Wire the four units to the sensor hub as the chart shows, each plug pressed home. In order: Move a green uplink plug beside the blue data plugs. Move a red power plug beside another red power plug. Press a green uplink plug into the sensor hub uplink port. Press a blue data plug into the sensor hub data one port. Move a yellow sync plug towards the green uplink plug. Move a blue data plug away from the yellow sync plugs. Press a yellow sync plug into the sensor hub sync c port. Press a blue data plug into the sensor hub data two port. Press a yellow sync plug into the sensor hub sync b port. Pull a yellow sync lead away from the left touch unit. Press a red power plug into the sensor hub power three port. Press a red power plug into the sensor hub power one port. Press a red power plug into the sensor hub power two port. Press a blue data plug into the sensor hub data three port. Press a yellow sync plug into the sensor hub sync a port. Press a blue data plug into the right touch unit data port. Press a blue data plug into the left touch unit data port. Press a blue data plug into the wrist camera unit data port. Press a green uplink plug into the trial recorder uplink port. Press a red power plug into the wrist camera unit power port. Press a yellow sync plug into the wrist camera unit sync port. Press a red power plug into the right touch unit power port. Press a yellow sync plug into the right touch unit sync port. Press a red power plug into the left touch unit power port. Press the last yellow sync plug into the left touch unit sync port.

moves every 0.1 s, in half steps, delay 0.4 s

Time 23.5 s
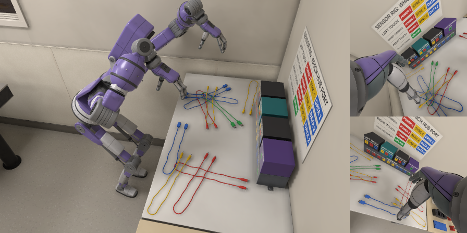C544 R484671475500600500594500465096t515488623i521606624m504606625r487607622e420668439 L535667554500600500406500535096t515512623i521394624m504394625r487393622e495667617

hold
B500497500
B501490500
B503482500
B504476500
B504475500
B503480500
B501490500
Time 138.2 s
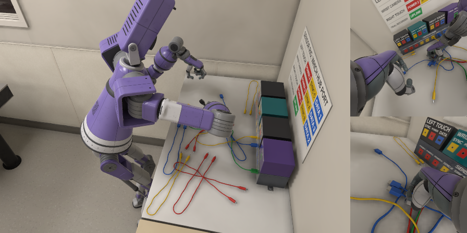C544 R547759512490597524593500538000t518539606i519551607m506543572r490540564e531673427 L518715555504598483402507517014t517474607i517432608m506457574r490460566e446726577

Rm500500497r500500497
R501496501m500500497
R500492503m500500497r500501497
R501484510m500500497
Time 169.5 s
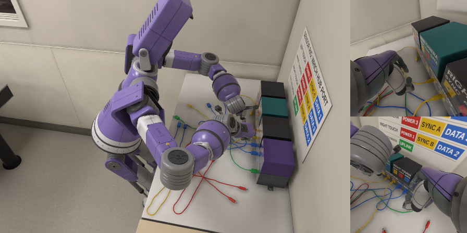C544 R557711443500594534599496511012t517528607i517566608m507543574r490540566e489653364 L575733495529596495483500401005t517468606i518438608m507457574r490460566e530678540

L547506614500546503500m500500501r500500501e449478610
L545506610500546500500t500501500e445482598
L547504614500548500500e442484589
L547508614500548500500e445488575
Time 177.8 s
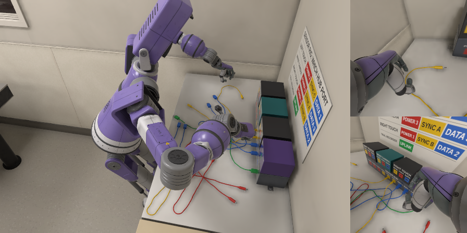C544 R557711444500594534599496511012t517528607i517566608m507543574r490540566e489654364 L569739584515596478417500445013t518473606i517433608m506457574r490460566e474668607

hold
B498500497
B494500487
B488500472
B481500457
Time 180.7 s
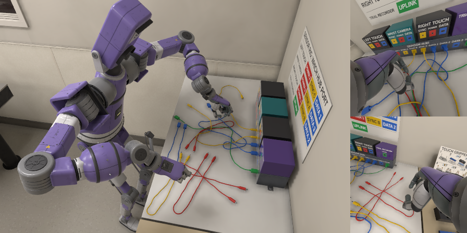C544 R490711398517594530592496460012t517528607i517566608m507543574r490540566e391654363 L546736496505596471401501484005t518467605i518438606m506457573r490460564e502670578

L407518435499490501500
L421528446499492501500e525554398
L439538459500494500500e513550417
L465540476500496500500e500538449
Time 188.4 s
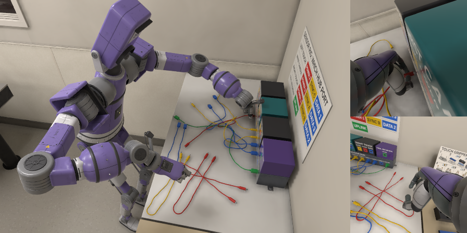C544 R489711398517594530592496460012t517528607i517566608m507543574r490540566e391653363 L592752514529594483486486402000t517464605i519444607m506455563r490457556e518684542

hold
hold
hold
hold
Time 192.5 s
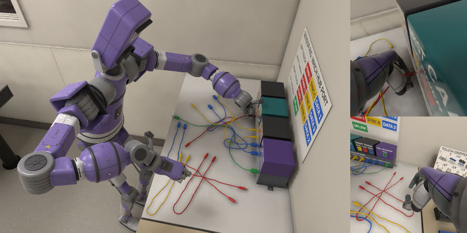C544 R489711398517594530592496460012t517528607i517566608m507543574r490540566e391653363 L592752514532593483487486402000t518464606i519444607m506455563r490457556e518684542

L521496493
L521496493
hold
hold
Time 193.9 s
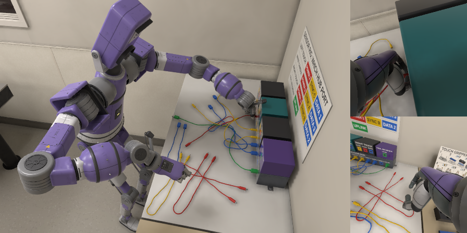C544 R490711398517594530592496460012t517528607i517566608m507543574r490540566e391653363 L595752513533593484491486401001t515465606i518443608m506455563r490457556e518684539

L472454506506500494500t502502501m500500506r500502506
L458440511511498494500t503501500m500500506r500503507
L448436513514498494500i500500501m500500506r500501506e496470544
L449444511516500496500t501500500m500501505r500500504e494472537
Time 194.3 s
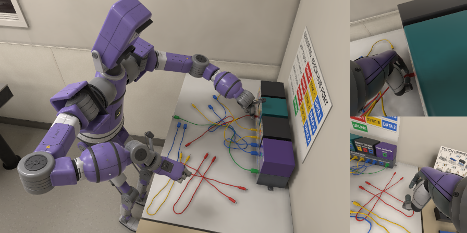C544 R490711398517594530592496460012t517528607i517566608m507543574r490540566e391653363 L594749513534593485491487401004t514467606i518440607m506455563r490457556e518683540

L456458510513500499500r500500503
L475476506508500500500m500500502
L492492503m500500502r500500501
L500500500
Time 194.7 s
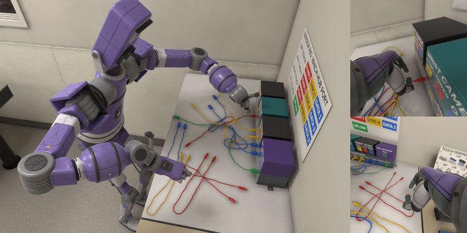C544 R490711398517594530592496460012t517528607i517566608m507543574r490540566e391654363 L583736516539592493491497400007t517469606i518437608m506456572r490460564e517677551

hold
hold
hold
L496478499501512501500
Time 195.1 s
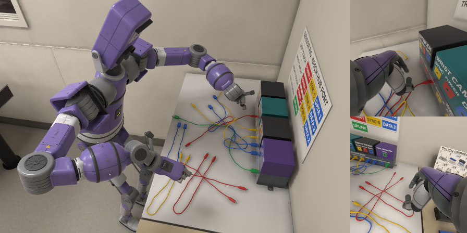C544 R490711398517594530592496460012t517528607i517566608m507543574r490540566e391654363 L580733517539592497491500400007t517469606i518437608m506456574r490460566e517676553

L492456494503526503500
L482444490503542506500
L472448483504554507500
L463458477507560507500
L459470473508562506500e477476545
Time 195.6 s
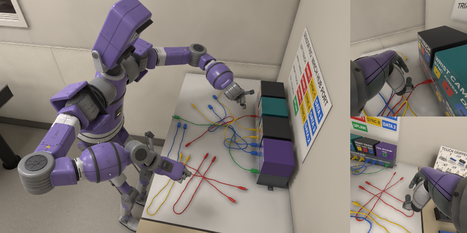C544 R490711398517594530592496460012t517528607i517566608m507543574r490540566e391654363 L580730516538592495485501401007t517469606i518437608m506457574r490460566e516676553

L456480470510564504500e476478544
L452484469510564504500
L452488469510564504500
L453490468508562503500
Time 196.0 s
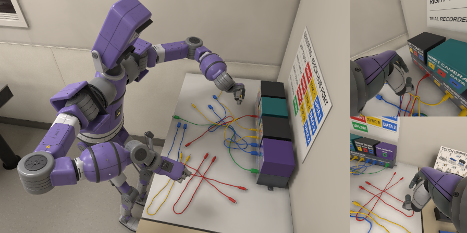C544 R490711398517594530592496460012t517528607i517566608m507543574r490540566e391654363 L573720512530594486450503414007t517469606i518437608m506457574r490460566e513671563

L453492468510562501500
L450494468510562501500
L450494468510564499500
L452494466508564497500
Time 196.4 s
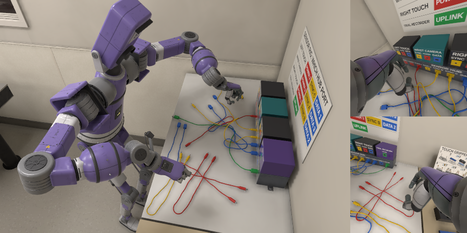C544 R490711398517594530592496460012t517528607i517566608m507543574r490540566e391654363 L562717505519596482413508451007t517469606i518437608m506457574r490460566e507667573

L453492468508562497500
L452490466507562496500
L452490466507562493500
L453490468507562493500
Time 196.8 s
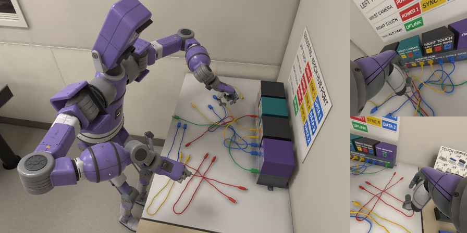C544 R490711398517594530592496460012t517528607i517566608m507543574r490540566e391654363 L552716499513598482401511489007t517469606i518437608m506457574r490460566e503666578

L453490468507562493500
L455488466504564493500
L456490468504564493500e492488511
L459490470503562492500
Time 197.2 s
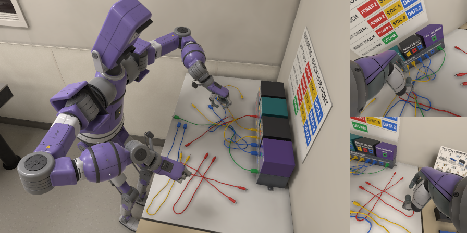C544 R490711398517594530592496460012t517528607i517566608m507543574r490540566e391654363 L542714492509598484407514533007t517469606i518437608m506457574r490460566e499665582

L466490475503554492500
L473494482501544493500
L484496487500532494500
L492498494500524497500
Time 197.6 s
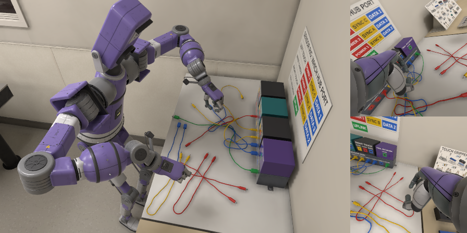C544 R490711398517594530592496460012t517528607i517566608m507543574r490540566e391654363 L532712485508598484436517575007t517469606i518437608m506457574r490460566e496663584

hold
hold
L500500500
hold
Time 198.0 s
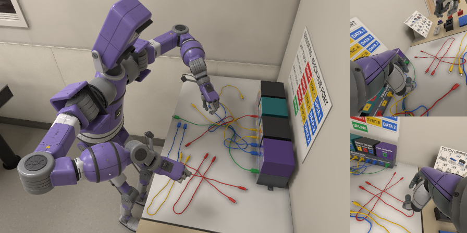C544 R490711398517594530592496460012t517528607i517566608m507543574r490540566e391654363 L528711482508598483456519588007t517469606i518437608m506457574r490460566e496663584

hold
B500500505
B500500516
B500501529
B500501541
B500501550
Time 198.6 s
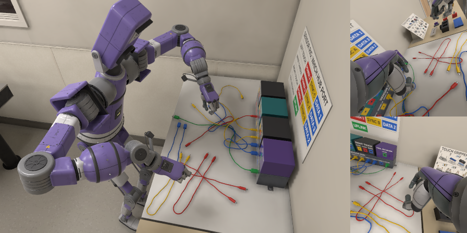C544 R490711398517594530592496460012t517528607i517566608m507543574r490540566e391654362 L527710482507598483459519589007t517469606i518437608m506457574r490460566e496663585

B500501559
B500501567
B500501573
B500501579
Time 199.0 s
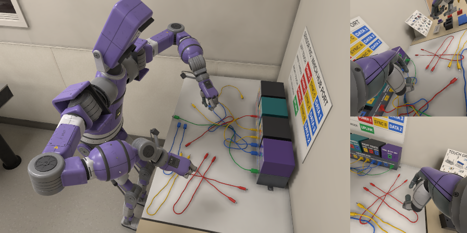C544 R496711404515594531594496467012t517528607i517566608m507543574r490540566e400654362 L528710490508598483452519586007t517469606i518437608m506457574r490460566e489663591

B500502582
B500502583
B500502581
B500501578
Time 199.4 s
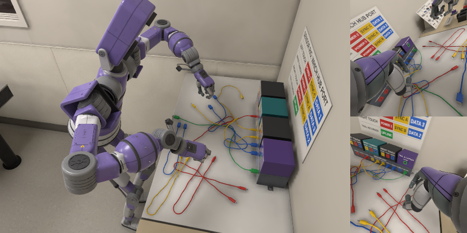C544 R513711425507594533599496488012t517528607i517566608m507543574r490540566e432654363 L525710516512598485435519574007t517469606i518437608m506457574r490460566e462663607

B500501573
B501501565
B501501557
B500501547
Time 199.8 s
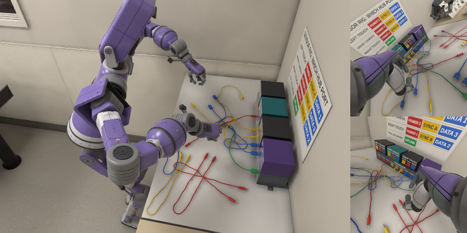C544 R525711451499594534599496512012t517528607i517566608m507543574r490540566e461653373 L516710543515598488420519556007t517469606i518437608m506457574r490460566e433663617

B500501537
B500500525
B500500514
hold
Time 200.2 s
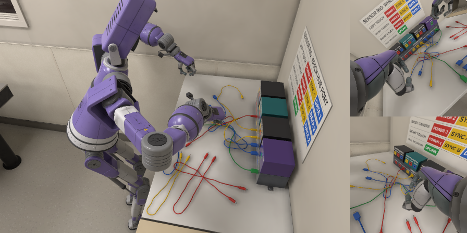C544 R530711471494594533596496528012t517528607i517566608m507543574r490540566e477653381 L506710560517598491411519542007t517469606i518437608m506457574r490460566e416663619

hold
hold
hold
R499506493500512500500i500499499
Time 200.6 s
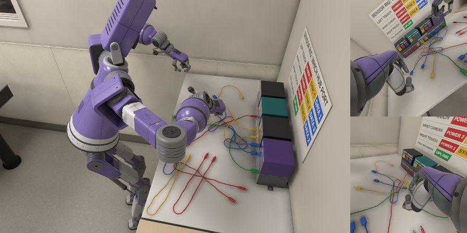C544 R531711481491594533593496536012t517528607i517566608m507543574r490540566e485654387 L500710567517598493408519535007t517469606i518437608m506457574r490460566e405663619

R497514486499528501500t501501500
R496528470499544501500i500499500
R494538458500554500500
R491546446500560500500
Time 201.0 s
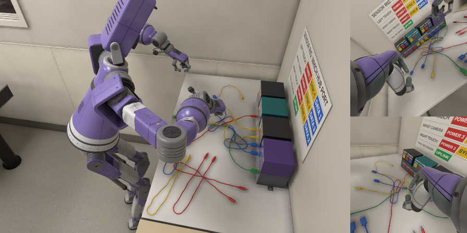C544 R531711481491594533593496536012t517528607i517566608m507543574r490540566e485654387 L500710567517598493408519535007t517469606i518437608m506457574r490460566e406663619

R490548442499564501500
R491548441499564501500
R491546441499564501500
R491544441500564503500
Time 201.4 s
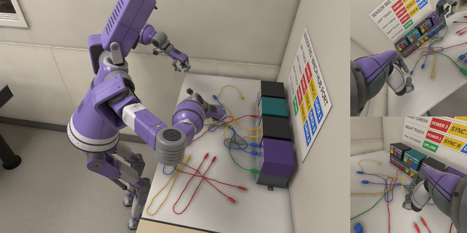C544 R531717474502594534600497503010t518529607i517565608m507543574r490540566e484658385 L500710567517598493408519535007t517469606i518437608m506457574r490460566e406663619

R490544442500566503500
R491544443499564501500
R491548446497562503500
R493552453499556504500
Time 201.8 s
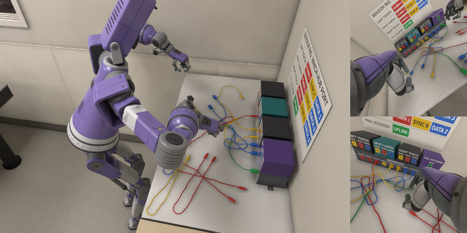C544 R529726463514594531593498464010t518529607i517565608m507543574r490540566e485661386 L500710567517598493408519535007t517469606i518437608m506457574r490460566e406663619

R496554465500546503500
R496550479499532501500
R499542490500520500500
R500522497
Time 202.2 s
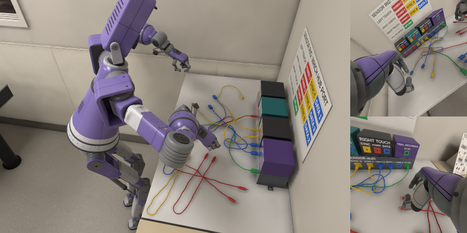C544 R528735451525594522567499426010t518529607i517565608m507543574r490540566e489664390 L500710567517598493408519535007t517469606i518437608m506457574r490460566e406663619

hold
R499502499
hold
R501502501
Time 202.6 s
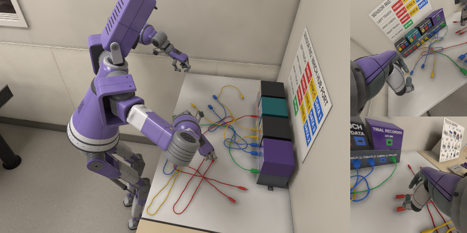C544 R527745445529594515546500411010t518529607i517565608m507543574r490540566e494669394 L500710567517598493408519535007t517469606i518437608m506457574r490460566e406663619

R507506504
R514514506499498501500
R518524507
R521532510e520506523
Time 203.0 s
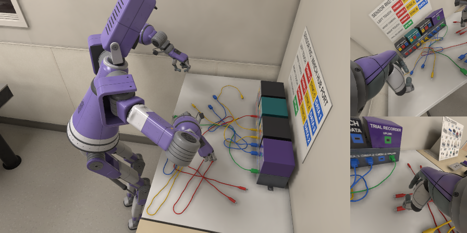C544 R527746445529594515546500411010t518529607i517565608m507543574r490540566e494669394 L500710567517598493408519535007t517469606i518437608m506457574r490460566e406663619

R520538508
R516538507500498500500
R508534503
R503526500
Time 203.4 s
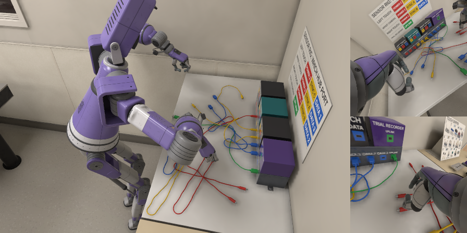C544 R530750446528595515547500412010t518529607i517565608m507543574r490540566e497671398 L500710567517598493408519535007t517469606i518437608m506457574r490460566e406663619

R500516500
R500510500t499500500
R500506500
hold
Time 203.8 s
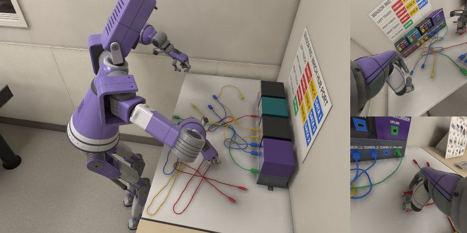C544 R533757448528595515548500412010t518529607i517565608m507543574r490540566e499673401 L500710567517598493408519535007t517469606i518437608m506457574r490460566e406663619

hold
Rt499499500
Rt499503500i500496500
Rt500505500i501495500
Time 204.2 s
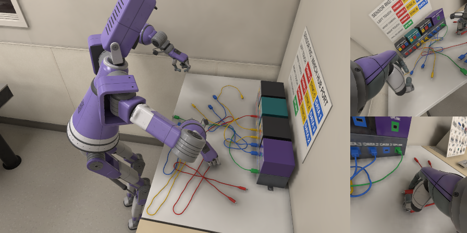C544 R533759448528595515548500412010t518529606i518565608m507543574r490540566e499674401 L500710567517598493408519535007t517469606i518437608m506457574r490460566e405663619

Rt500504500
Rt500503500i501495500
Ri500495500
Rt500499500i500499500
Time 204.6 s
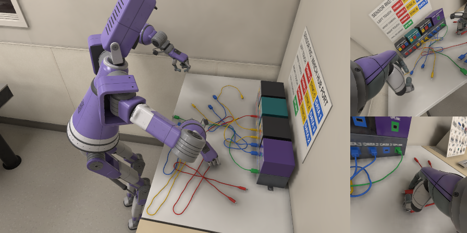C544 R533759448528595515548500412008t518530606i518563608m507543574r490540566e499674401 L500710567517598493408519535007t517469606i518437608m506457574r490460566e405663619

Rt500507496i501492495m500500498r500500498
Rt502516491i503485490m500500497r500500497
Rt502522487i504481486m500500497
Rt502516491i503487492m500500497r500500497
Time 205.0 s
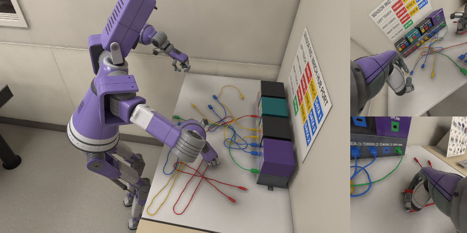C544 R533759448528595515548500412003t518533606i519559608m507543574r490540566e499674401 L500710567517598493408519535007t517469606i518437608m506457574r490460566e405663619

Rt501514493i502488494m500500497r500500497
Rt500509496i501492497m500500497
R500498500m500500497r500500497
R500492500i502491496m500500497
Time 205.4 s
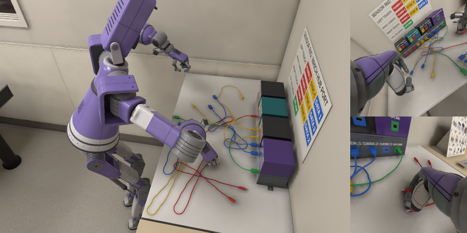C544 R533759447528595515548500412000t518535605i519556606m507543571r490540563e499674401 L500710567517598493408519535007t517469606i518437608m506457574r490460566e406663619

R500482500
R501464501m500500497r500501497
R501444501
R500428500
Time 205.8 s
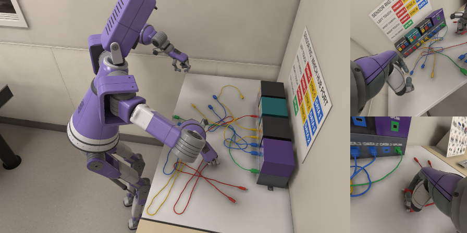C544 R533759447528595515548500412000t518535606i519556607m507544567r490541560e499674401 L500710567517598493408519535007t517469606i518437608m506457574r490460566e405663619

R500418500t501510494m500501498r500501499
R500426500t502511493i501490494e487466482
R500442500t501513492i501488493r500502499e491472489
R500468500t502516490i502485491m500501500
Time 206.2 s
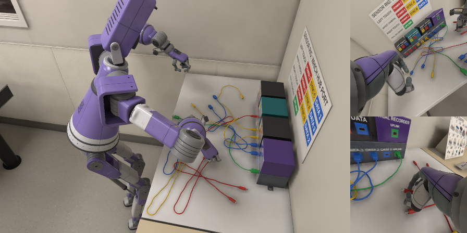C544 R533752448528595515548500412000t518535606i520556607m507544564r490541557e498671399 L500710567517598493408519535007t517469606i518437608m506457574r490460566e405663619

Rt501511493i500490494m500501499
Rt501509494i501491495
Rt501509495
hold
